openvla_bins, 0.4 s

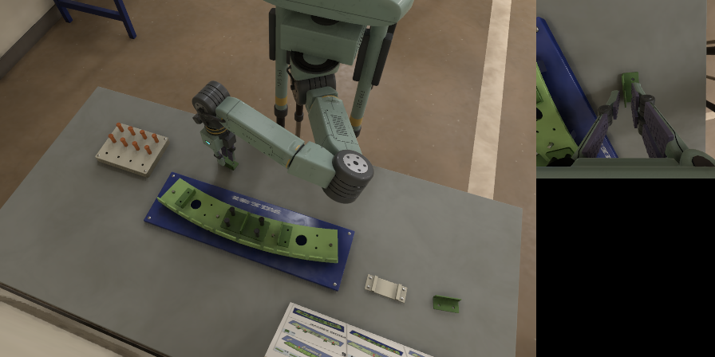R -127 -63 1094, 3 50 87, 62 -69 37, 18. Base. Camera 1823, -3 -50 -87

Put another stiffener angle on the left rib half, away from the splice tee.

126 137 142 127 119 112 38 128 128 128
